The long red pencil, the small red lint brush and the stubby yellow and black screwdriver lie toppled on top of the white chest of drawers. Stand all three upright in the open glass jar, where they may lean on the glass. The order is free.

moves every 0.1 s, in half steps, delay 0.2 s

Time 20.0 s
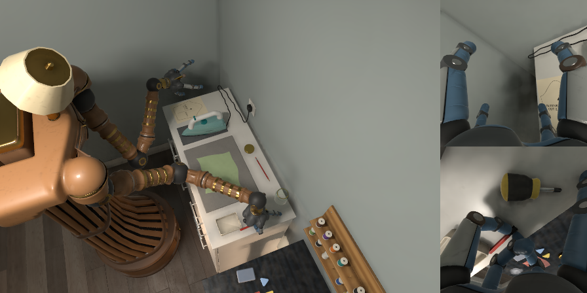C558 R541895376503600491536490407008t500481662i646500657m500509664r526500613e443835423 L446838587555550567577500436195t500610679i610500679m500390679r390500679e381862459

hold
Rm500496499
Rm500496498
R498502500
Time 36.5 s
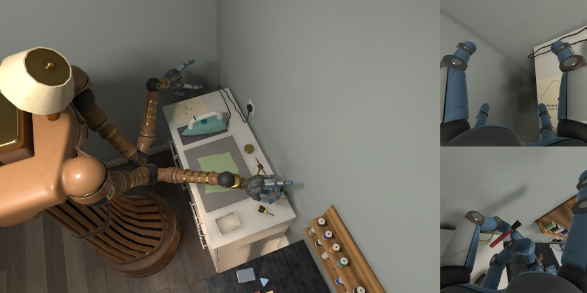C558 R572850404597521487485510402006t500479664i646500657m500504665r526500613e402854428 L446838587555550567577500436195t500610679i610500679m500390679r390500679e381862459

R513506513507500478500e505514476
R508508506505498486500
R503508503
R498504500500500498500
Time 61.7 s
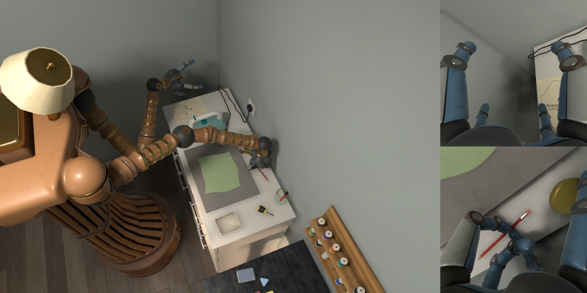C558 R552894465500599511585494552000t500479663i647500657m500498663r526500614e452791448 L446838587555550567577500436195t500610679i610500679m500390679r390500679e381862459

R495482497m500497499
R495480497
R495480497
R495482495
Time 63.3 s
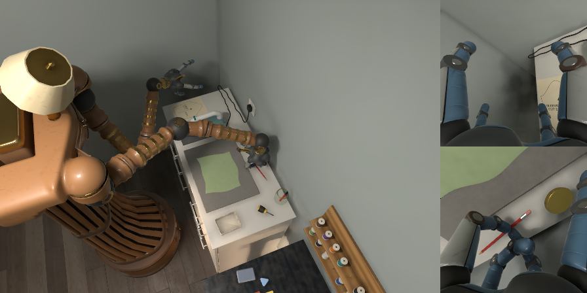C558 R548884463502599510582493556000t500478664i647500657m500497664r526500614e446786455 L446838587555550567577500436195t500610679i610500679m500390679r390500679e381862459

R481468472491464490500
R482468469489458488500
R484468469488456486500
R486470468487456487500
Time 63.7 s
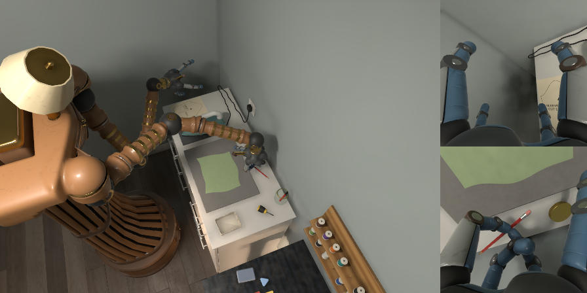C558 R544876457508599506562490578000t500479663i647500657m500497664r526500614e435784463 L446838587555550567577500436195t500610679i610500679m500390679r390500679e381862459

R486470468487456487500
R489470470485458487500
R489470470482458486500
R489472472482458486500
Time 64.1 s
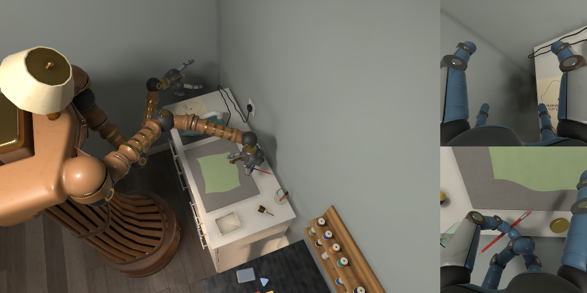C558 R542870451517599502536492593000t500478664i647500657m500497664r526500614e429785466 L446838587555550567577500436195t500610679i610500679m500390679r390500679e381862459

R489470472480458486500e465528508
R491472471479460489500
R493474473479460489500
R493476473479460489500
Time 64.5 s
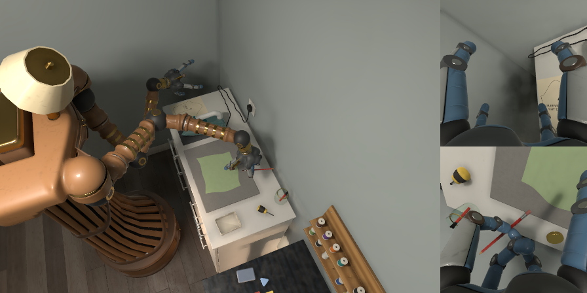C558 R540864445527596495504504600000t500479663i647500657m500497664r526500614e420789469 L446838587555550567577500436195t500610679i610500679m500390679r390500679e381862459

R495476472477460489500
R498476474475462490500
R500476473473462490500
R500476475473462490500
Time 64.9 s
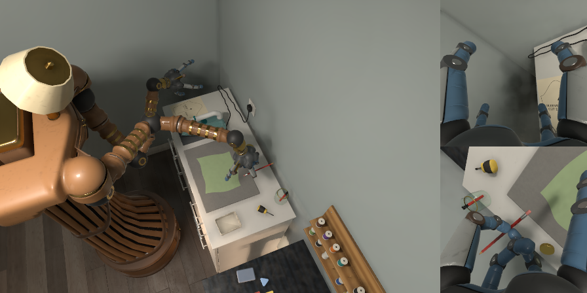C558 R539859439537592489474521594000t500478664i647500657m500497664r526500614e412794470 L446838587555550567577500436195t500610679i610500679m500390679r390500679e381862459

R502478475473464490500
R503480477471464491500
R505480476469464491500e480552484
R507480478467466492500
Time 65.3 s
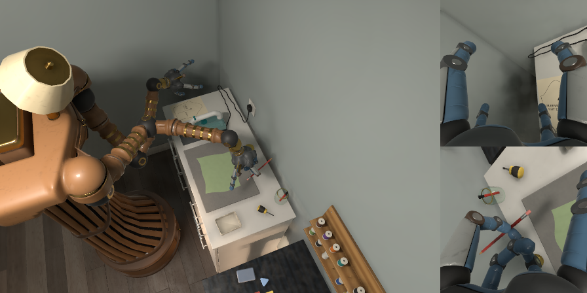C558 R540853434548586483452542577000t500479664i647500657m500497664r526500614e406802470 L446838587555550567577500436195t500610679i610500679m500390679r390500679e381862459

R509482479467468492500
R511482479468468493500
R513482478466468494500
R514484480464470494500
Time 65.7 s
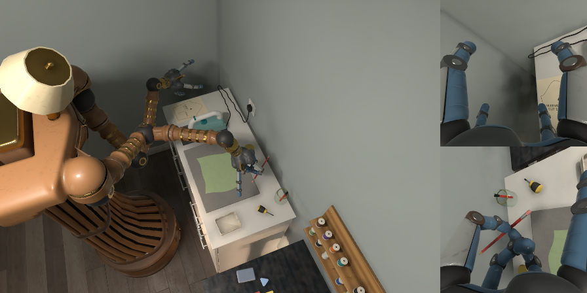C558 R543849429559577476437563545000t500478664i647500657m500497664r526500614e401815465 L446838587555550567577500436195t500610679i610500679m500390679r390500679e381862459

R516484482464470494500
R518484481462472495500
R518486481462474495500
R521488483462474495500
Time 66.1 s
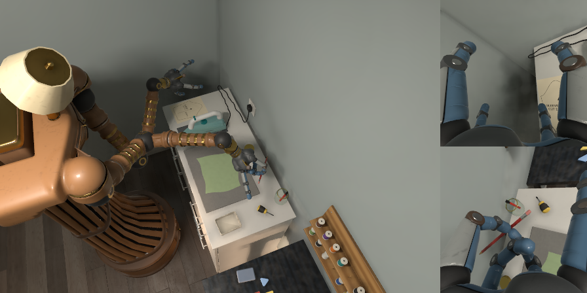C558 R547845426567569471432572515000t500479664i647500657m500497664r526500614e400822461 L446838587555550567577500436195t500610679i610500679m500390679r390500679e381862459

R522488482460474495500
R524488482458476498500
R525488484458478498500
R527490485458480498500
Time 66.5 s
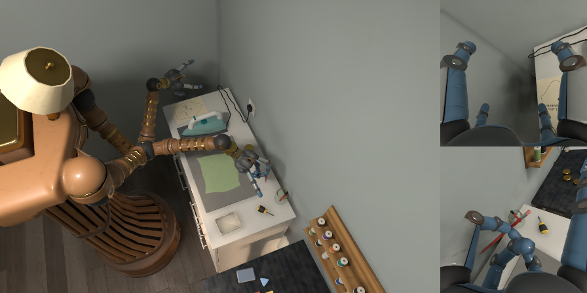C558 R553842422575555465435572475000t500478664i647500657m500497664r526500614e400834452 L446838587555550567577500436195t500610679i610500679m500390679r390500679e381862459

R528490487458480496500
R529490485456482498500
R529490485454484499500
R530490487454484499500
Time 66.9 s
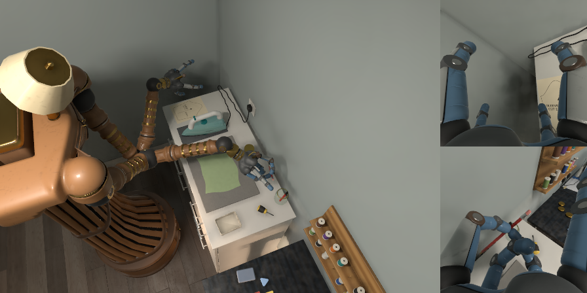C558 R559840420581544461441561447000t500478664i647500657m500497664r526500614e402839446 L446838587555550567577500436195t500610679i610500679m500390679r390500679e381862459

R532492486454486499500
R532492486454488499500
R534492488455490501500
R534494488455492501500
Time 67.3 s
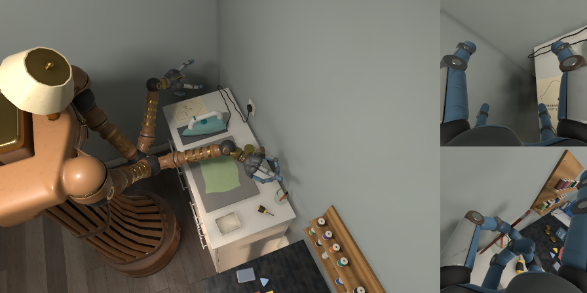C558 R566837417585529457448538424000t500479663i647500657m500497664r526500614e406845439 L446838587555550567577500436195t500610679i610500679m500390679r390500679e381862459

R533494490455492501500
R530496489457494500500
R526498490463496499500
R522502490469496499500
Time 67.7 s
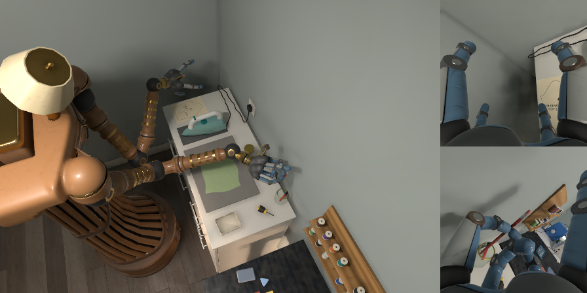C558 R574836415587515454452509413000t500478664i647500657m500497664r526500614e411848433 L446838587555550567577500436195t500610679i610500679m500390679r390500679e381862459

R517504492477496499500
R509504496485498499500
R503504497492498500500
hold
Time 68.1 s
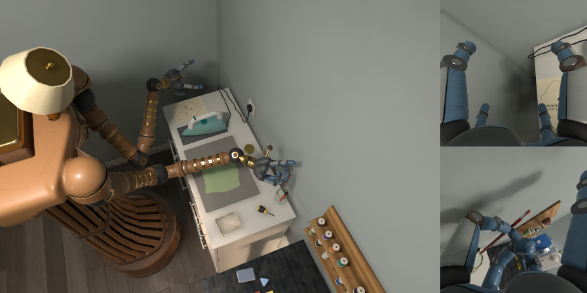C558 R579837413588505453454489412000t500479663i647500657m500497664r526500614e415850428 L446838587555550567577500436195t500610679i610500679m500390679r390500679e381862459

hold
R498498499
hold
hold
R497504497502500500500
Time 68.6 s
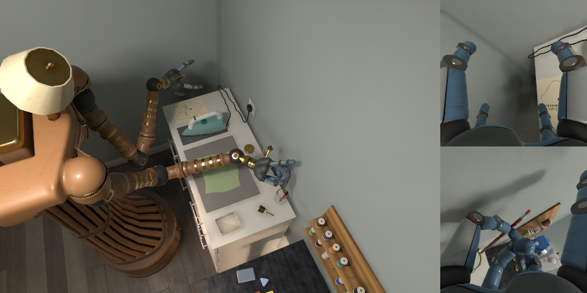C558 R579837414589504454455488412000t500478664i647500657m500497664r526500614e415850427 L446838587555550567577500436195t500610679i610500679m500390679r390500679e381862459

R497510497502500501500
R497522497
R498532499502502501500
R498542499
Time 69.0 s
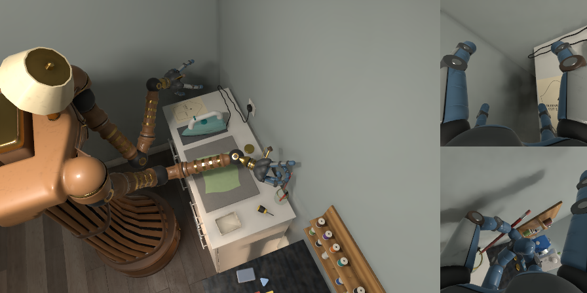C558 R579840413589505454455488412000t500479663i647500657m500497664r526500614e415851427 L446838587555550567577500436195t500610679i610500679m500390679r390500679e381862459

R500546498
R499550496
R500546498
R500542500500498502500
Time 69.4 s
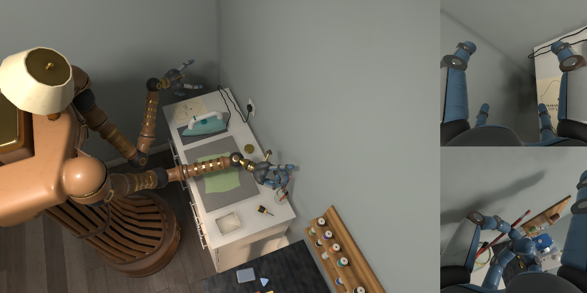C558 R579850413588506453454489412000t500478664i647500657m500497664r526500614e415853423 L446838587555550567577500436195t500610679i610500679m500390679r390500679e381862459

R502538500
R501532498
R500528500
R500524500
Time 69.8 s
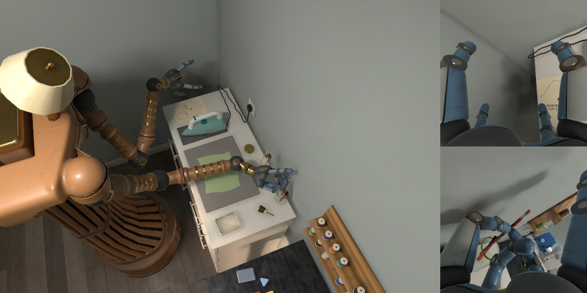C558 R580858413588506454455488412000t500479664i647500657m500497664r526500614e416854422 L446838587555550567577500436195t500610679i610500679m500390679r390500679e381862459

R500518500
R500510498
R498506499
R498502499
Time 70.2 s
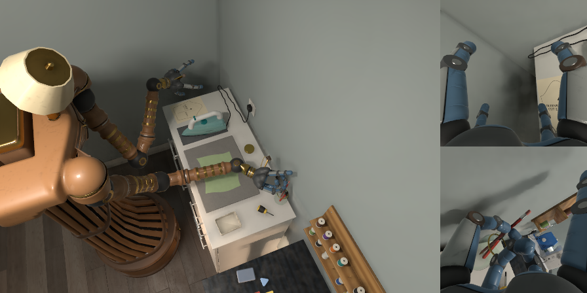C558 R580863414588506454455489412000t500478664i647500657m500497664r526500614e417854420 L446838587555550567577500436195t500610679i610500679m500390679r390500679e381862459

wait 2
R500500500m500497498
R500502500
Rm500496498
hold
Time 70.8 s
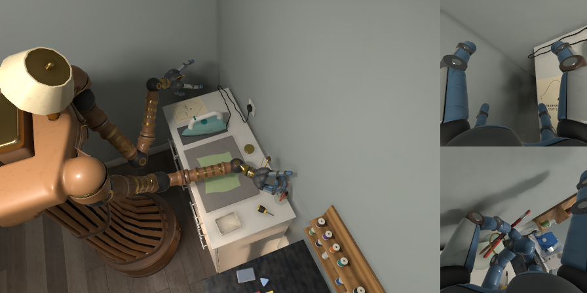C558 R580864414589506454455488412000t500479664i647500657m500497664r526500614e417854420 L446838587555550567577500436195t500610679i610500679m500390679r390500679e381862459

hold
hold
Rt500501500m500502501
Rm500501500
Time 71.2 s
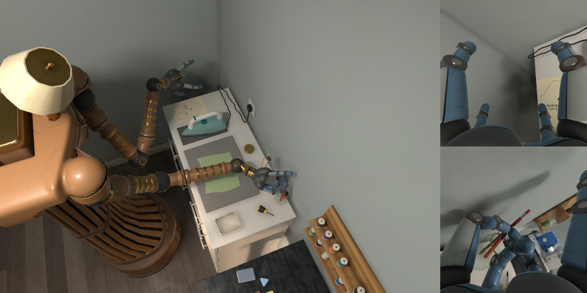C558 R581864414589506454455489412000t500478664i647500657m500496664r526500614e417854420 L446838587555550567577500436195t500610679i610500679m500390679r390500679e381862459

hold
Rt500499500m500501500
Rt500499500m500501500
hold
